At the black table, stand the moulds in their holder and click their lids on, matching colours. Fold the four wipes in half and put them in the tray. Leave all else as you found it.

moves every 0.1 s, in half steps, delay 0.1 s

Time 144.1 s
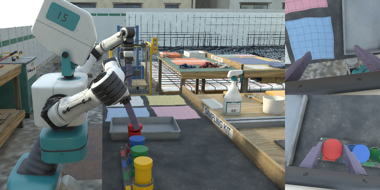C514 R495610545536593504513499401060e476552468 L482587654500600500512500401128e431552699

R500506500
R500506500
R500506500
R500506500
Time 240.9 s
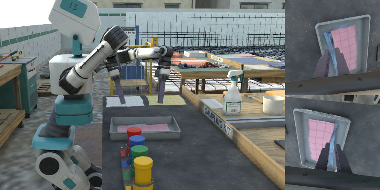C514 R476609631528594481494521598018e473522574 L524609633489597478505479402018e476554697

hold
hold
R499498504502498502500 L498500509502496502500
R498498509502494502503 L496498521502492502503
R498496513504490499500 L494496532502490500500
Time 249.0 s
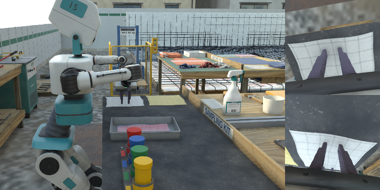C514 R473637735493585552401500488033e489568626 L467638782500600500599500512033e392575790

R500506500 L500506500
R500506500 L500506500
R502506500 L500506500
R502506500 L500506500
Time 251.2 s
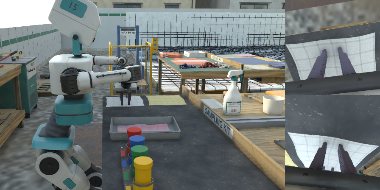C514 R473639735494584553401500488033e489569626 L467641782500600500599500513033e392575790

R500508500498500500496 L500506502500500500496
hold
hold
R500508502 L500504502
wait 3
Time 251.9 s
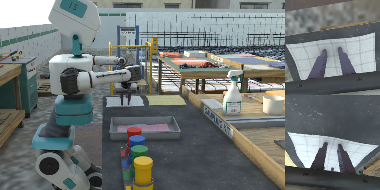C514 R473639735494585553401500488030e489569626 L467641782500600500599500513033e392575790

L500506502
R500506500500500500494 L500506502500500500495
hold
R500508502
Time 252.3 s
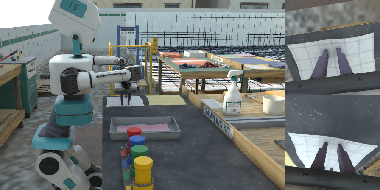C514 R473639735494584553401500488030e489569626 L467641782500600500599500513025e392575790

L500504502
hold
hold
R500508502498500500496 L500506502500500500495
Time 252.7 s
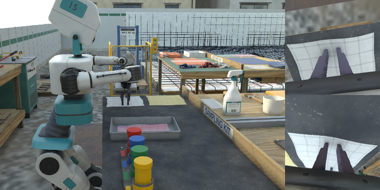C514 R472639735494584553401500488025e489569626 L467641782500600500599500513025e392575790

hold
hold
hold
hold
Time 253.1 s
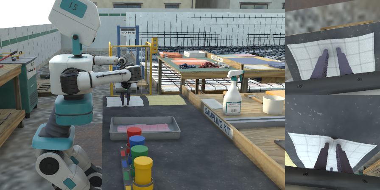C514 R472639735493585553401500488021e489570626 L467641782500600500599500513020e392575790

R500510502
R500510502500500500494 L500504500500500500496
hold
R502508502 L500506502
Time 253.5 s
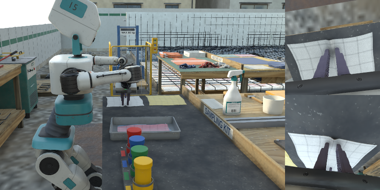C514 R472639735493584553401500488021e489570626 L467641782500600500599500513017e392576790

hold
R502510500498500498496 L500506502500500500494
hold
R500510500498500500496 L498506500500500502497
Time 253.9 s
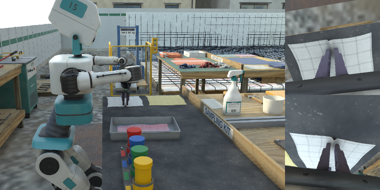C514 R472639735494584553401500488013e489569626 L467641782501600500599499512011e392576790

hold
R502508500500502500497 L498506500498500500497
L498506500498500500500
hold
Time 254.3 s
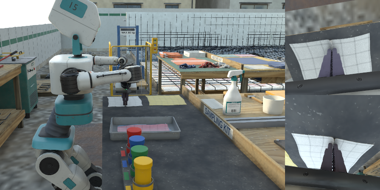C514 R472639735494584554401500488003e489569626 L467641782501600499599499513002e392576790

hold
hold
L498508502
hold
hold
L498506500
hold
R502510500 L498508502
hold
R502508500
L498506500
hold
L498508502
hold
hold
L498506500
hold
L498508502
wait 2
L498506500
R502510500
L498508502
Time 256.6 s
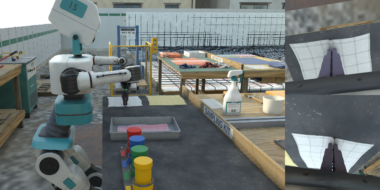C514 R472639735494584554401500488003e489569626 L467641782501600499599500513002e392575790

R502508500
hold
hold
L498506500
hold
L498508502
hold
hold
L498506500
hold
R502510500 L498508502
hold
R502508500
hold
L498506500
hold
L498508502
hold
hold
L498506500
hold
R502510500 L498508502
hold
R502508500
hold
hold
L498506500
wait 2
L498508502
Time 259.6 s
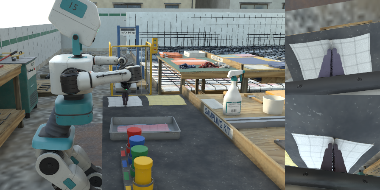C514 R472639735494584554401500488003e489569626 L467641782501600499599499513002e392575790

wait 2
R502502500 L498500502
R502494500 L498492500
R502484500 L500482500
R500474500498500498495 L500472500
R500470500 L500468500
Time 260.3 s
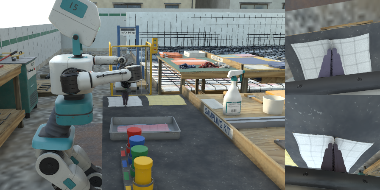C514 R473637735494585553401500489003e489568626 L467638782500600499599500513002e392575790

R500466502 L500466500
R502466500 L500466500502500502500
R502466500 L500466500
R500468500 L500466500
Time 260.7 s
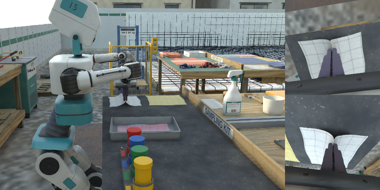C514 R473630735494585552401501489002e489564626 L467631782500600500599500513002e393574790

R500468498 L500466500
R500468498 L500468498
R500470498498498500500 L500468498
R500470500 L500468500
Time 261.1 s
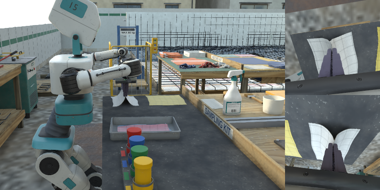C514 R473623735494585552401500488002e488561625 L467623782500600500599500513002e395573790

R500468500 L500468500
R500470498 L500468500
R501470496 L502468498
R503470493 L503468495500502500500
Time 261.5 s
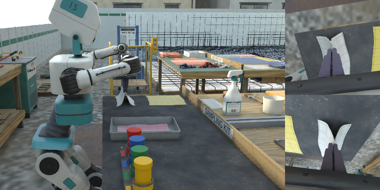C514 R473616734494585552401500488002e488558625 L467616781500600500599500513002e396572790

R502470491 L500470492
R502470487 L502470489
R503472485 L503470485
R505472483 L505470483
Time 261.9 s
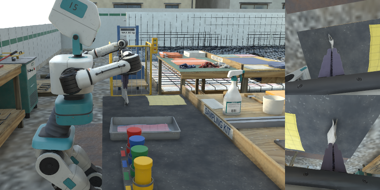C514 R473609732494585552401501488002e488554622 L467609779500600500599500512002e399570790

R505474483 L505472483
R503478485 L505478485
R502482487 L504482487
R502486491 L502486489
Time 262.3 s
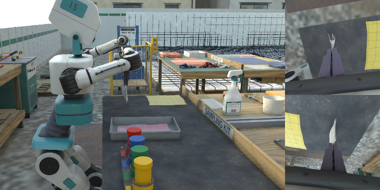C514 R474604729494585552401500488002e489552619 L468604776500600500599500512002e402567790

R503490493 L501490494
hold
L500500500
hold
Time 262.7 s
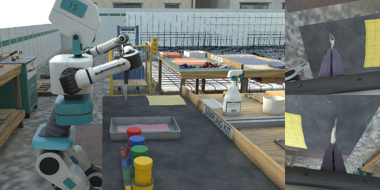C514 R474602728494585552401500488002e489552619 L469602775500600500599500512002e403567790

hold
hold
hold
hold
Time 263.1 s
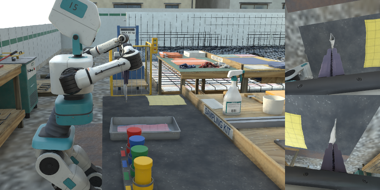C514 R474602728494585552401500488002e489552619 L469602775500600500599500512002e403567790

hold
hold
hold
hold
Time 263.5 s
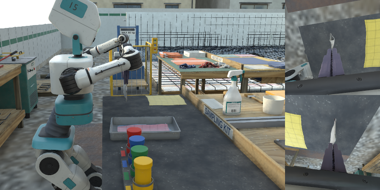C514 R474602728494585552401500488002e489552619 L469602775500600500599500512002e403567790

hold
hold
hold
hold
R500500492 L502500491
